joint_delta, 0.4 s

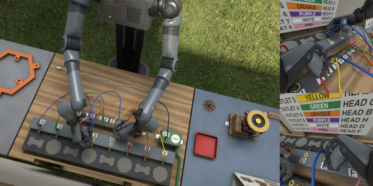R joints 44 13 -27 59 46 -49 42, 728 -19 94, -9 65 -75, 99 -5 -16, 0, tips 14 34 107, 25 56 110, 6 45 63, -14 43 56. L joints 31 18 -12 72 64 -72 6, 623 96 74, -39 -57 -72, -90 39 17, 1, tips 16 -33 107, 25 -56 109, 6 -45 63, -14 -43 56. Torso joints 766. Base. Camera 877 175 1236, -38 0 -92, -22 97 9

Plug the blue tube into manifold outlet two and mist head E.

R499498499494497506499501t505507497i499491494m500501499r500500501 L499499499496498505497499t503490496i499512494m500501501r500501501
